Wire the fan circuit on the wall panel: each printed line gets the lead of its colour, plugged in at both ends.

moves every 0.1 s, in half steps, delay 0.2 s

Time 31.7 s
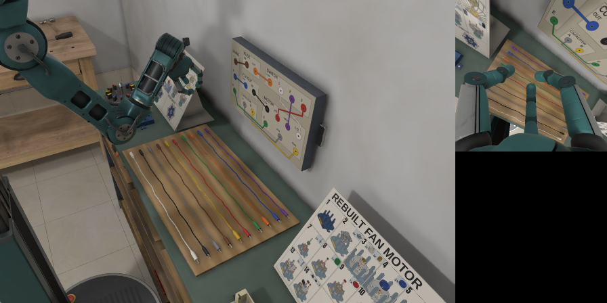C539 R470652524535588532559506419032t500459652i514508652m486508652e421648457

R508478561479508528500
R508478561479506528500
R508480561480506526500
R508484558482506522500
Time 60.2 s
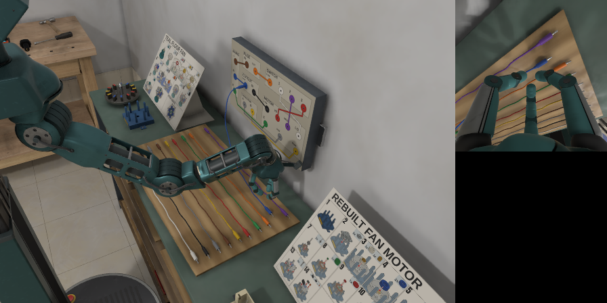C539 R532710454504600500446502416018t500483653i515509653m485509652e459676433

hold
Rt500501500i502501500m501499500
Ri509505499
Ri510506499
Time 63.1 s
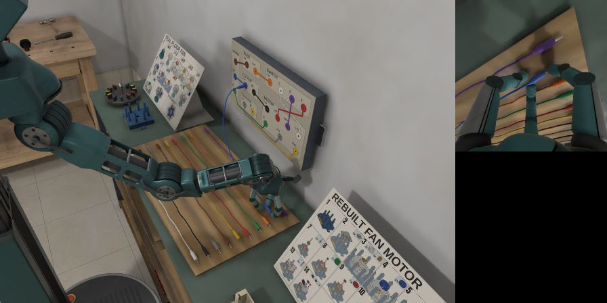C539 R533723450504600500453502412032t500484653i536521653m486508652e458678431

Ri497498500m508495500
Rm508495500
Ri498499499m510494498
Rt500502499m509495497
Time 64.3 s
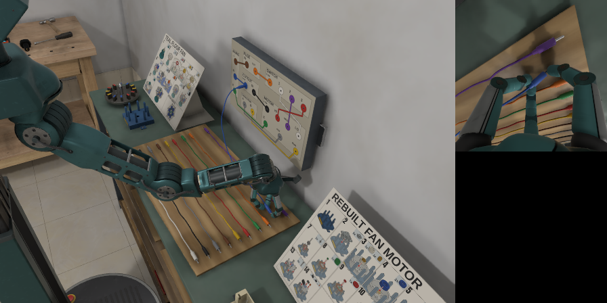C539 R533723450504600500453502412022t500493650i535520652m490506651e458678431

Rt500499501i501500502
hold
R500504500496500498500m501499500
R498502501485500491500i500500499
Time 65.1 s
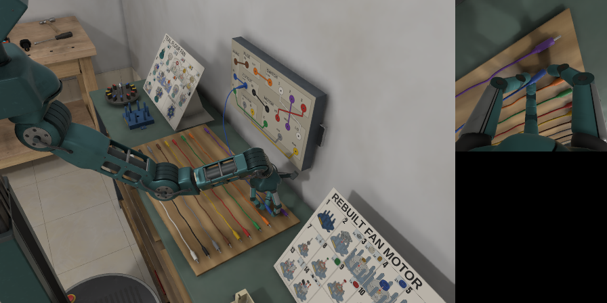C539 R533723451510599490453496412024t500490653i535520652m492505653e455680434

Rm498501500
hold
Rt500500501i500500501m498501501
hold
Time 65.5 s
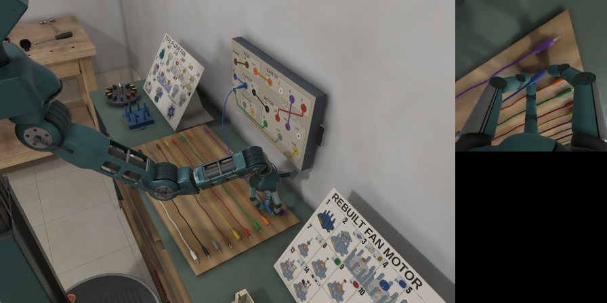C539 R533723450511599489453495412024t500490652i535520652m491505652e455681435

R500500500497500497500t500501500i498499500m502499500
R498500501487500490500t500505500i495497500m504498500
R498500501475500485500
R498498504469500481500t500505500i496498500m504498500
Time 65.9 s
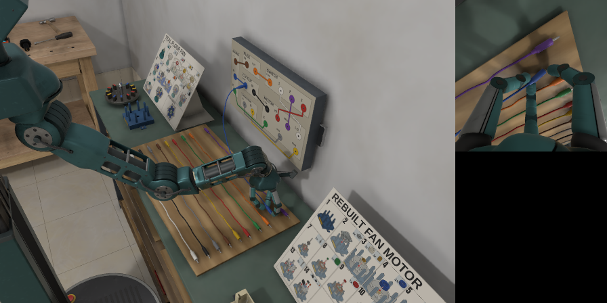C539 R533723450513598487453494412024t500490652i535520653m491505652e454681435

R498498504468500480500i496497500
R498498501467500478500i496497500
R498500501467500478500i496497500
R498500501470500478500i496497500
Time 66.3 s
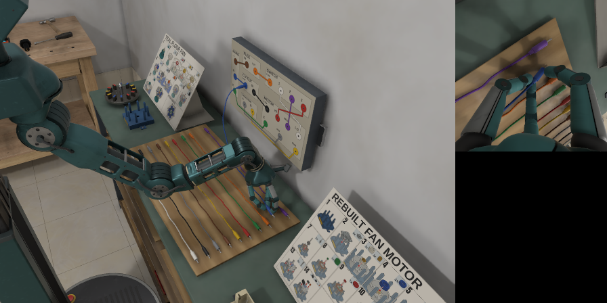C539 R533722450525591466451481415015t500494653i529517652m494504653e449686440

R500500503470500478500i496497500
R498500501467500478500i496497500
R500500503468500480500i496497500
R498502501480500488500i496497500
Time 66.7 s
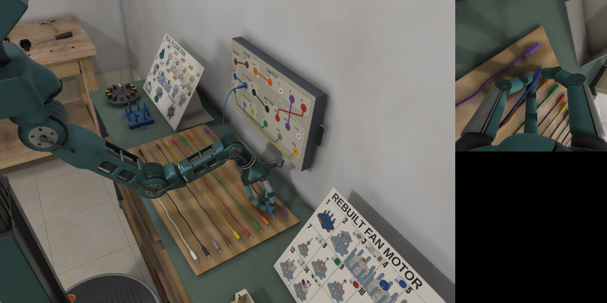C539 R533722450538576446448470420011t500494653i524514653m493504654e443691446

R500500500i496497500
Ri496497500
Ri495497500
Ri495497500
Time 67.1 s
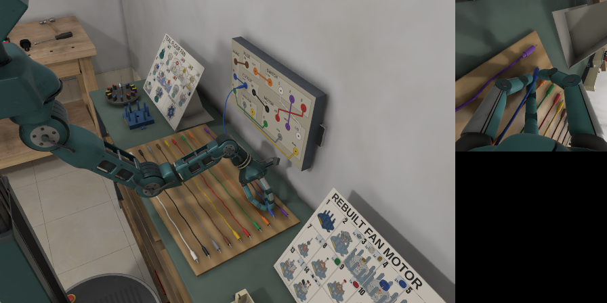C539 R533722450543565438445464425008t500494653i519511653m493504654e440693448

Ri495497500
Rt500502499i498499499m503498498
Rt500506497i494496496m508495495
Rt500511494i488493493m514492491
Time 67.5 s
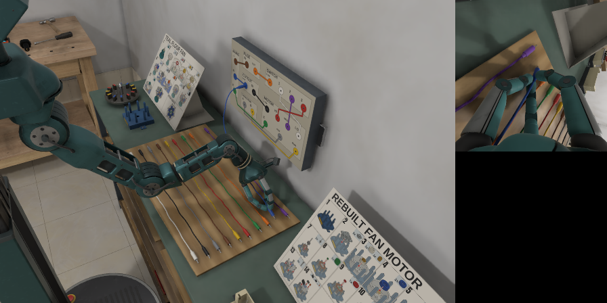C539 R533722450543566438445464425004t500495653i516509653m494503653e440693448

R500498500t500513493i486492492m516491489
R497492500i489494494m515491490
R495484497i489493494m516491490
R492476496t500510494i491495495m514492491
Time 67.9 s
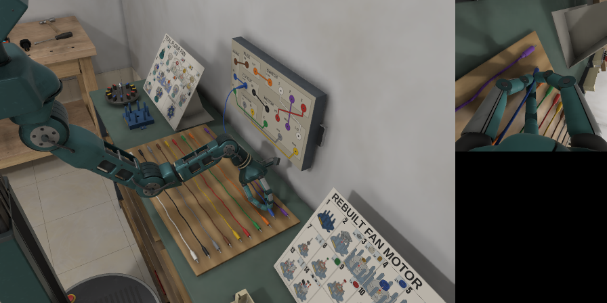C539 R533721450543566438445464425001t500496653i513507651m494503653e440693448

R492470493i492495496
R495478497
Rt500510495m515491491
R500498500i491495495
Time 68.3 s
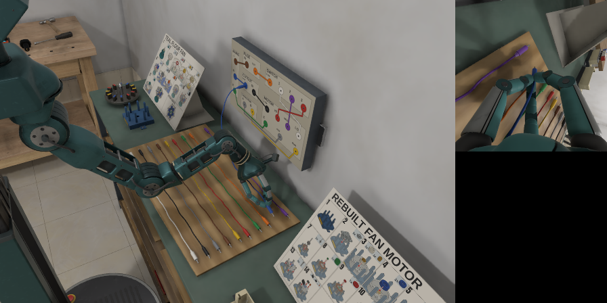C539 R532716449543566438445464424000t500496652i512507651m494504653e439693448

Rm516491490
hold
Rt500510494
Ri490494495
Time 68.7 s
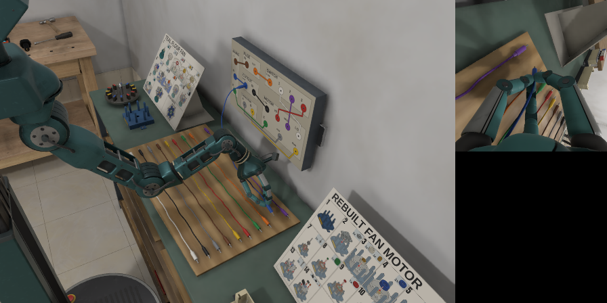C539 R532716449543566438445464424000t500497652i512507651m494504654e440693448

hold
Rt500511494m516491489
Ri490494494m516490489
R497498500
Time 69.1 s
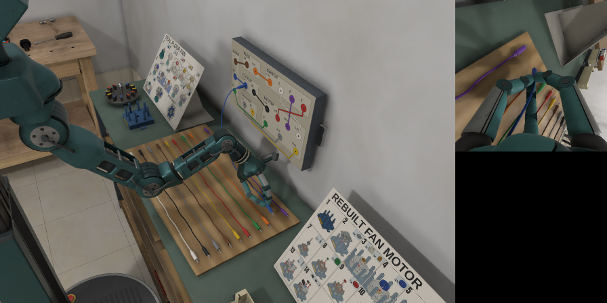C539 R532716449543566438445464425000t500497652i512507651m494504654e440693448

R488488502500498500500
R477476506502496499500
R468462521500488497500
R462452539499482496500
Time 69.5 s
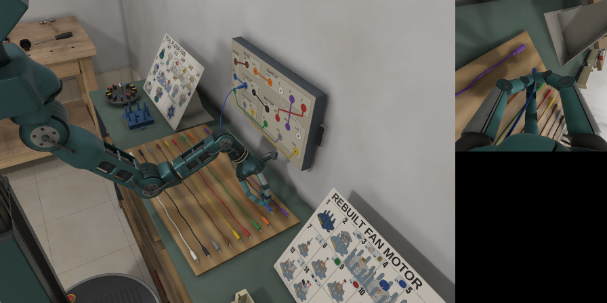C539 R530714449543566438446464424000t500497652i512507651m494504654e439693448

R458448560499474493500
R455446572499468493500
R455446578499466493500
R456448579501466492500
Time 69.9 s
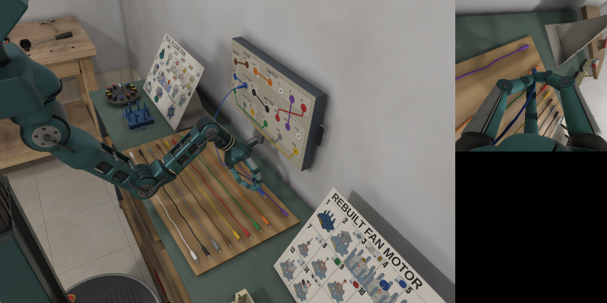C539 R523704459555564446457466416000t500497652i512507651m494504654e434696450

R455450581501466489500
R453450582501464489500
R452450580500464490500
R452452577498466488500
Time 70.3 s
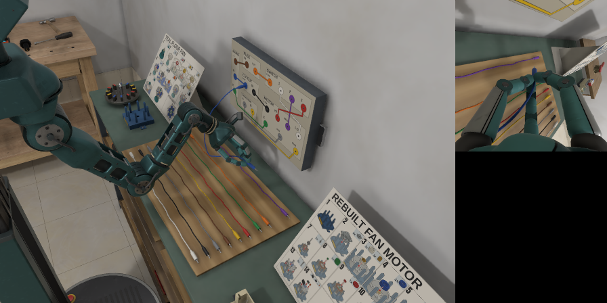C539 R514693477571559462477469408000t500497652i512507651m493504654e429698454

R452452577500466487500
R452454577501464486500
R451454576501464486500
R451454573501466486500
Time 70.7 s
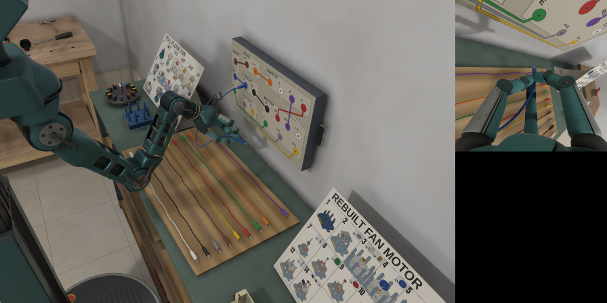C539 R504682494583552482499469405000t500497652i512507651m494504654e425698459

R452454575501466486500
R452454575502466483500
R455456575502466483500
R456454576502468483500
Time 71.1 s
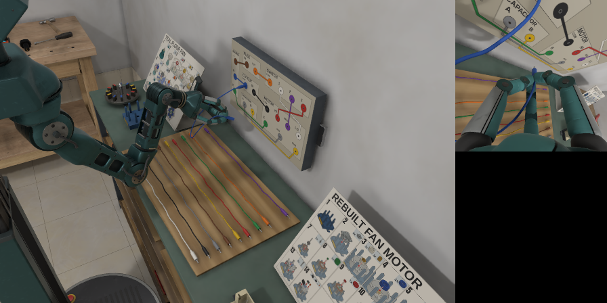C539 R495673511590543505520469407000t500497652i512507651m493504654e422697464

R463456579503468485500
R472460577505468483500
R491466572503472485500
R508474563503478487500
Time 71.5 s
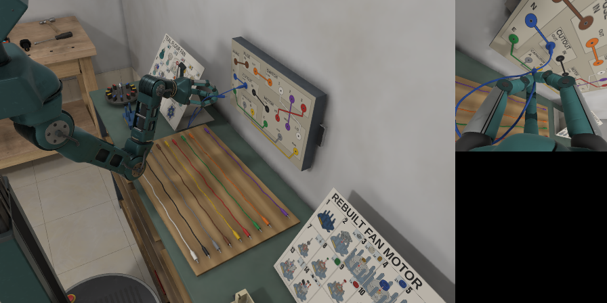C539 R487663528591531527537467413000t500497652i512507651m494504654e420695469

R521484548502486493500
R525492531
R517496515502498499500
hold
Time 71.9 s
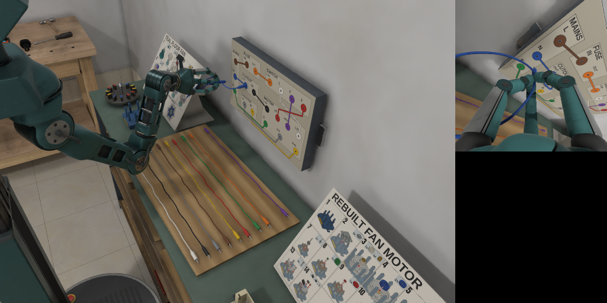C539 R489658540589524539546465418000t500497652i512507651m494504654e422692473

hold
hold
hold
hold
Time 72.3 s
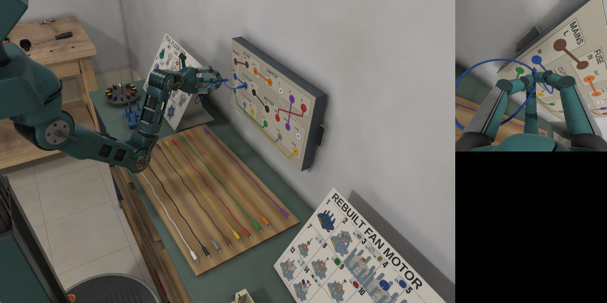C539 R490657542589523540546465418000t500497652i512507651m494504654e423691473

hold
hold
hold
hold
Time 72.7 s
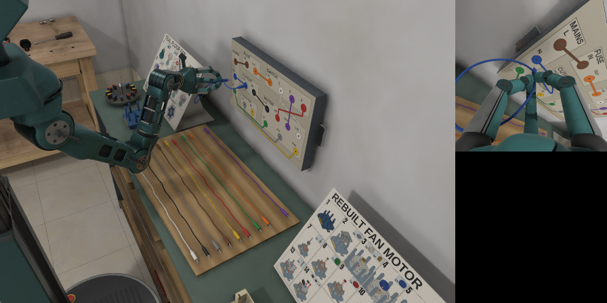C539 R490657542589523540546465418000t500497652i512507651m494504654e423691473

hold
R505500503502494496500
R511500504504490492500
R514500504505488491500
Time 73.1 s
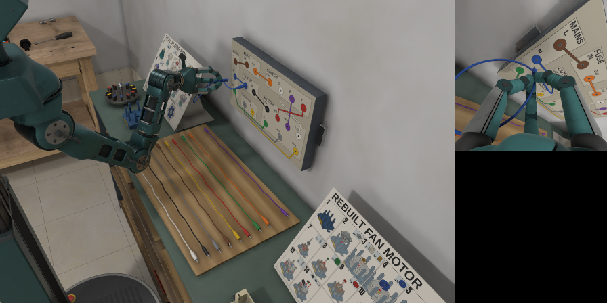C539 R490657542589523540546465418000t500497652i512507651m494504654e423691473

R512498506505488491500
R513498507
R513500507
R512500506502500499500
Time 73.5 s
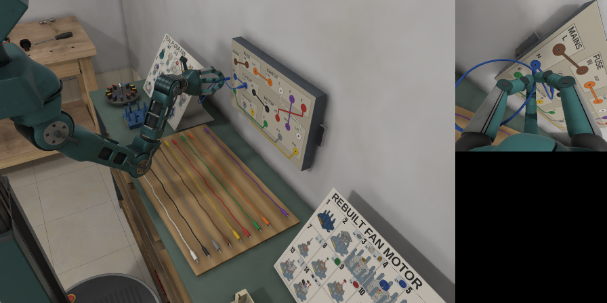C539 R493657543586516548550464421000t500497652i512507651m494504654e424693470

R511502504t500509495i492495496m515492491
R510502502
R509500505t500507496i493496497m513493492
hold
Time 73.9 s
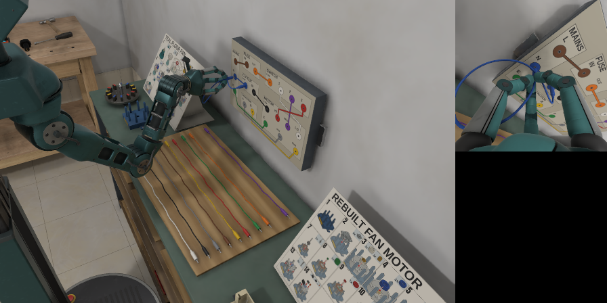C539 R495657544586515548550464421000t500497652i512507651m494504654e425692470

R504500505i493496496m514492491
Rt500509495i491495495m515491490
Rt500510494i490494494m517490489
R504500502
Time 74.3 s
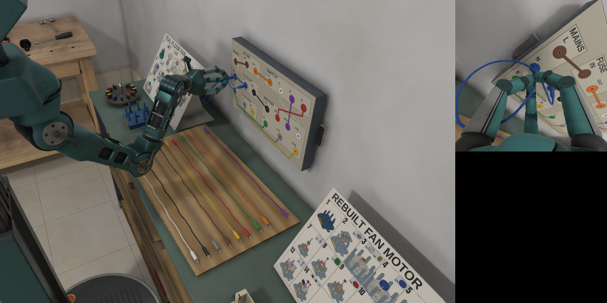C539 R496657544586515548550464421000t500497652i512507651m493504654e426692470

hold
hold
hold
R507502505t500513493i486492492m520488486
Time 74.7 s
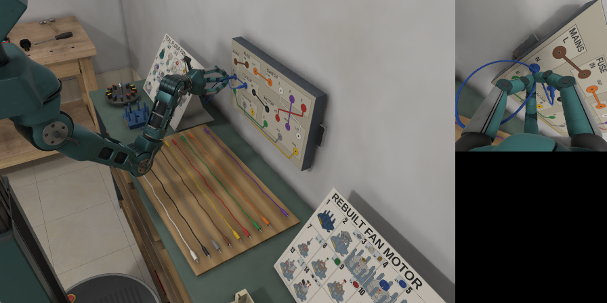C539 R496657544586515548550464421000t500497652i512507651m494504654e426692470

R512502508t500521486i477487483m530483475
R516502510t500525482i472484478m535480468
R518504509m536479467
R522504511i472484478
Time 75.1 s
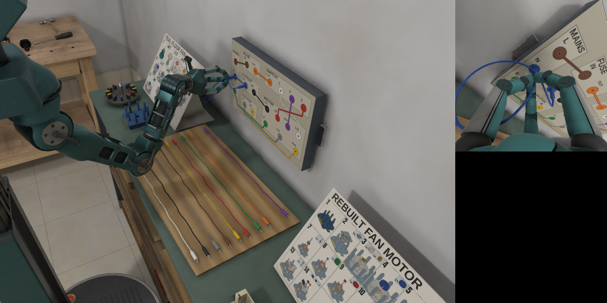C539 R497657545586515548550465421000t500498652i511507650m493504654e426691470

R527506514m535480468
R532506518
R536506519
R539506520
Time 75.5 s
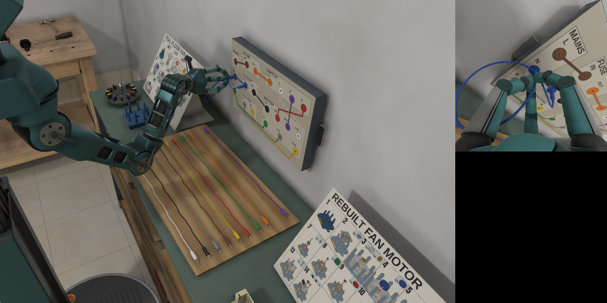C539 R497657545586515548550465421000t500498651i511506650m493504654e427691471

R540508521
hold
R541506518
Rt500524483
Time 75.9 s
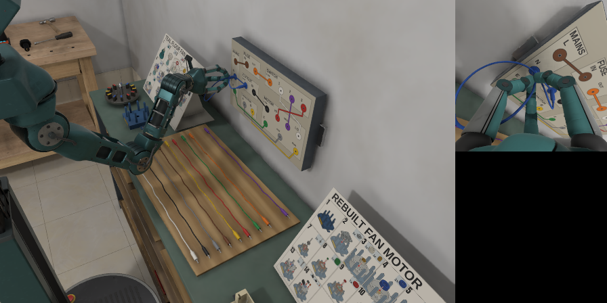C539 R497657546586515548550465421000t500499651i511507650m493504653e427690471

hold
hold
R540506514
R535502502t500519486i477487482m534480470
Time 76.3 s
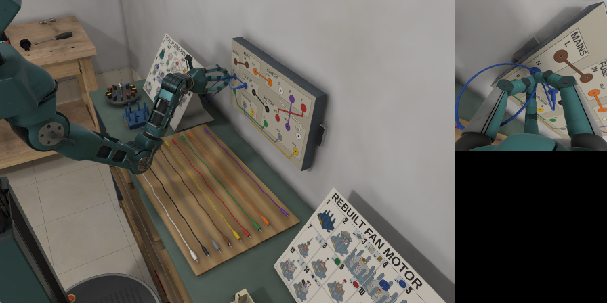C539 R497657547586515549551465421000t500502649i511506650m493504653e427690471

Rt500520486m535480469
R503496482t500521485i475486481m536479468
R489496473m536479467
R479496468t500521484i474485479
